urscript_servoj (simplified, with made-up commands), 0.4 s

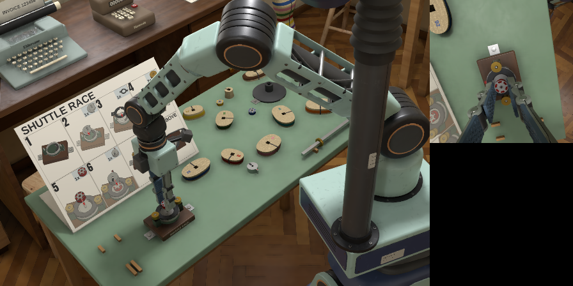R joints -83 44 -32 101 33 44 101, 291 431 85, 0 0 -100, -92 -38 0, 23. Torso joints 405. Base. Camera -658 535 1042, 74 -19 -65, -33 -94 -10
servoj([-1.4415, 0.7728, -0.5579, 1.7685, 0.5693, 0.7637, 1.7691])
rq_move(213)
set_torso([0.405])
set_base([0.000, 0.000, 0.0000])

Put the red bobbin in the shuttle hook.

servoj([-1.4303, 0.7959, -0.5408, 1.7691, 0.5836, 0.7381, 1.7582])
rq_move(220)
